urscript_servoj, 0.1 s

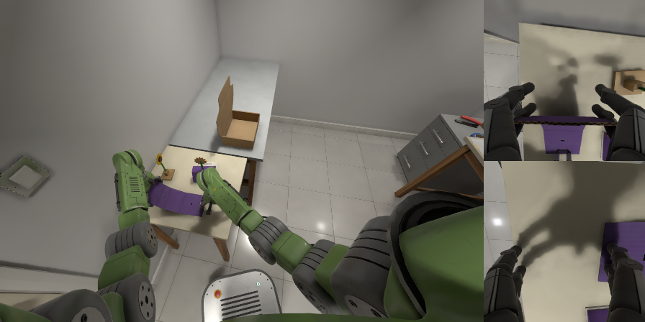R joints -31 8 29 51 146 106 106, 472 36 17, 0 -1 -100, 32 95 -1, 126, tips 18 -74 147, 18 75 147, -18 74 146, -18 -74 147. L joints 13 14 32 48 140 114 -69, 567 323 81, 1 4 -100, 95 -32 0, 94, tips 18 55 147, 18 -54 147, -18 -55 147, -18 55 147. Torso joints 771. Base. Camera 104 -14 850, 59 -12 -80, -20 -98 0
servoj([-0.5408, 0.1436, 0.4999, 0.8845, 2.5456, 1.8580, 1.8473]) # right
rq_move(0) # right
set_thumb([0.018, -0.074, 0.147]) # right
set_index([0.018, 0.075, 0.147]) # right
set_middle([-0.018, 0.074, 0.146]) # right
set_ring([-0.018, -0.074, 0.147]) # right
servoj([0.2325, 0.2490, 0.5655, 0.8349, 2.4471, 1.9871, -1.2122]) # left
rq_move(65) # left
set_thumb([0.018, 0.055, 0.147]) # left
set_index([0.018, -0.054, 0.147]) # left
set_middle([-0.018, -0.055, 0.147]) # left
set_ring([-0.018, 0.055, 0.147]) # left
set_torso([0.771])
set_base([0.000, 0.000, 0.0000])

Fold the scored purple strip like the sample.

servoj([-0.5547, 0.1770, 0.4769, 0.8407, 2.5163, 1.8622, 1.8625]) # right
rq_move(18) # right
set_index([0.018, 0.068, 0.148]) # right
set_middle([-0.018, 0.069, 0.149]) # right
servoj([0.2236, 0.2607, 0.5165, 0.8349, 2.4455, 1.8881, -1.1514]) # left
rq_move(23) # left
set_thumb([0.018, 0.066, 0.147]) # left
set_index([0.018, -0.065, 0.147]) # left
set_middle([-0.018, -0.061, 0.150]) # left
set_ring([-0.018, 0.060, 0.150]) # left
